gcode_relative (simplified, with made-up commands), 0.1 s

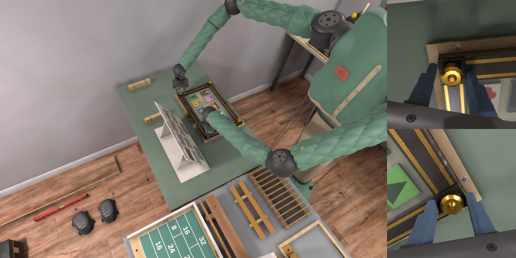R 607 -745 50, 0 0 -100, 95 -32 0, 39. L 612 -349 50, 0 0 -100, -33 -95 0, 39. Base. Camera 1063 297 1267, -27 -49 -83, -88 47 1

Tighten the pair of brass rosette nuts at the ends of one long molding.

T1 G91 G1 X0.1 Y-0.4 Z0.2 A0.0 B0.0 C12.0 S39.4
T2 G91 G1 X0.0 Y0.0 Z0.0 A-0.2 B0.1 C11.7 S44.1
